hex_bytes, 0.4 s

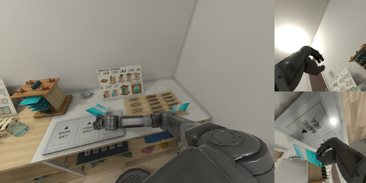R -270 558 360, -64 13 76, -25 89 -37, 0, tips 15 40 124, 23 53 125, 6 51 125, -11 43 56, -22 42 51. L -681 468 53, -63 0 77, -12 99 -10, 13, tips 15 -33 124, 24 -61 126, 6 -61 125, -10 -40 66, -22 -39 60. Base. Head -29 42. Camera 673, 0 67 75, 100 0 0

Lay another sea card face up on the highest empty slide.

8087FD8008087FB806FFF7EF8007FF8008008007FD80880D8008008008008008008067FC800801800800DDE800800800800800800800800800800800800800800800A18AB591B800800
